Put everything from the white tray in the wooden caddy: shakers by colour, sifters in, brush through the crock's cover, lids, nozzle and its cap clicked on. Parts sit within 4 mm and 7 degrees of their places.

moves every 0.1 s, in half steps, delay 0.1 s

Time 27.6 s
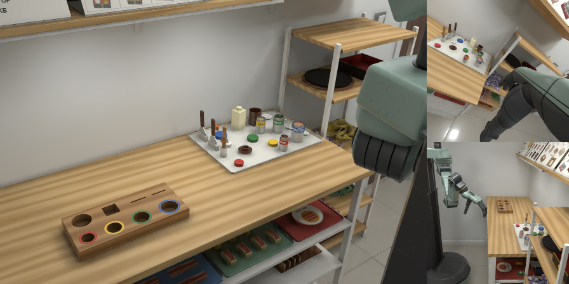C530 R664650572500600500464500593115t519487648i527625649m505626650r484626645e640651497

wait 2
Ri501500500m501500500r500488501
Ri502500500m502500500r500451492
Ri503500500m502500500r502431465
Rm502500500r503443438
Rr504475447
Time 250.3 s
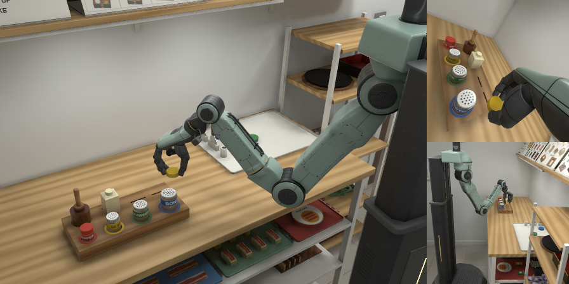C530 R463693536500600501404500528035t519526649i531580650m508581650r487552567e556692513

R427482424498484501500
R427484427499484503500
R427484427499484503500
R427482427499484503500
R427484427499484503500
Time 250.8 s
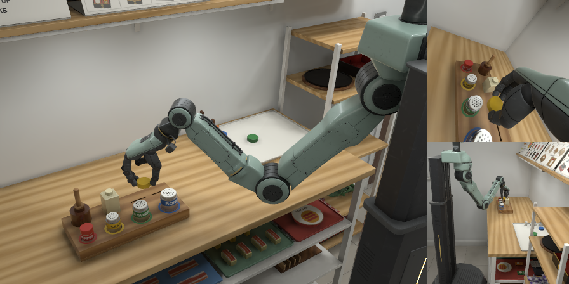C530 R443689515500600500401500513035t519526649i531580650m508581650r487552567e541683507

R429490431499486503500
R434496437498486501500
R453510451498488501500
R473528474499492503500
R490536492
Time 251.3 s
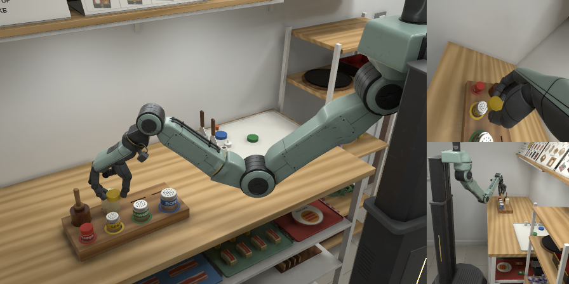C530 R425687496501600500400501499035t519526649i531580650m508581650r487552567e529673500

R498534501
R501524502
R501512502
hold
hold
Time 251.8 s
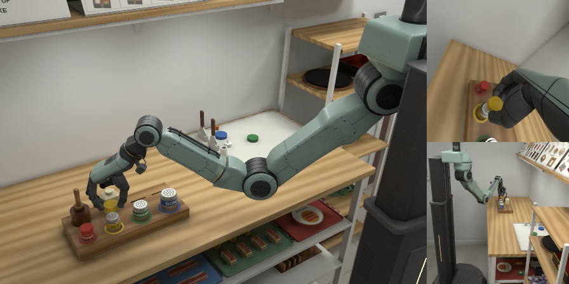C530 R423694495500600500400499498035t519526649i531580650m508581650r487552567e531675500

hold
hold
R500500500
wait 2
R500512500
R499524498503500501500
R499526498
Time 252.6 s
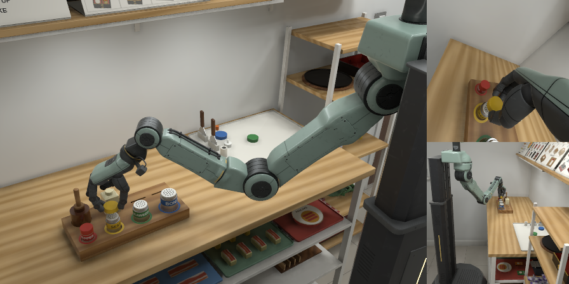C530 R423696495499600500400499498035t519526649i531580650m508581650r487552567e532675500

R499522498
R500522500
R503522501
R502520499
R500518500
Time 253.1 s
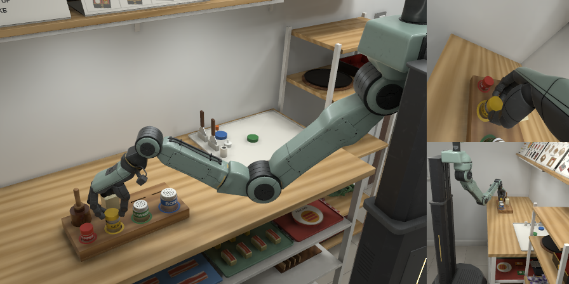C530 R423703495499600501400499498035t519526649i531580650m508581650r487552567e534677500

R500516500
R500514500
R500520500
R498524501
R498522501
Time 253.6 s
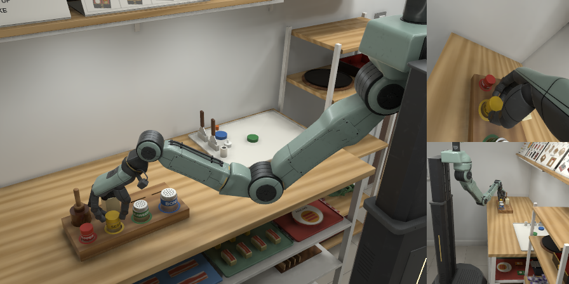C530 R423705495498600501400498498035t519525649i531579650m508580649r487552567e535678500

hold
R498508501
R499496503
R498492501
R498488501
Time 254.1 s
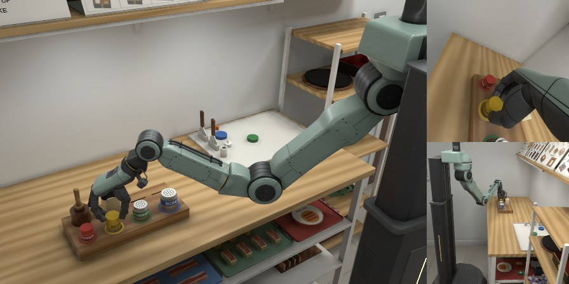C530 R423705495499600501400499498035t519525649i531579650m508580650r487552567e535678500

hold
R500494500
R500498500
hold
hold
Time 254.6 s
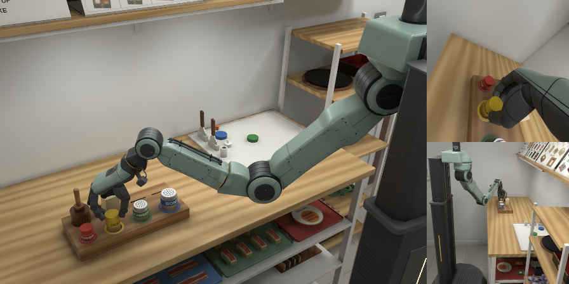C530 R423703495499600501400499498035t519526649i531579650m508581650r487552567e534677500

R500506500
R500514500
R500512500
hold
hold
Rt501508499i499496499m500496499
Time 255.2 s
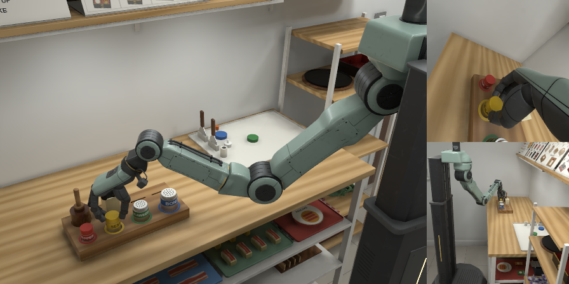C530 R423705495499600501400499498035t519526649i531579650m508580650r487552567e534678500

Rt500501500i500500501m500499500
Rt500499500i500501500m500501500
Rm500501500
Rt500500499i500501500m500501500
Rt500499500i500502500m500502500
Rt500496500i500506500m500505500r500500501
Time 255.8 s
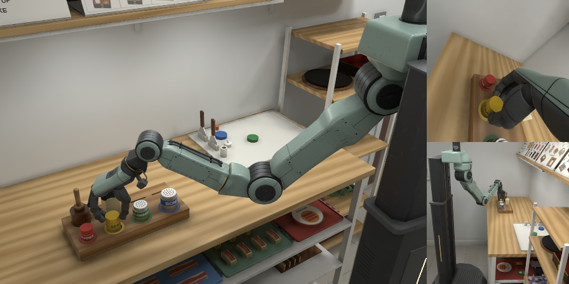C530 R423705495499600501400499498039t519523648i531581650m508582650r487552567e535678500

Rt500492500i500511500m500510500r500498505
Rt501492500i500512500m500512500r500499506
Rt501493500i500510500m500510500r500499506
Rt501497500r500499506
Rt500501500r500498505
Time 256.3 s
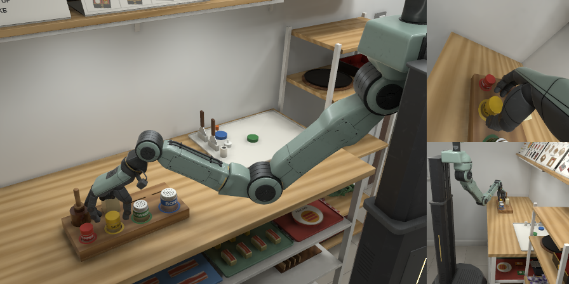C530 R423705495499600501400499498063t519514649i531596650m508596650r487550575e535678500

Rt500501500r500498504
Rt500501500r500499502
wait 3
R500498500
R501488502
R501470502500502500500
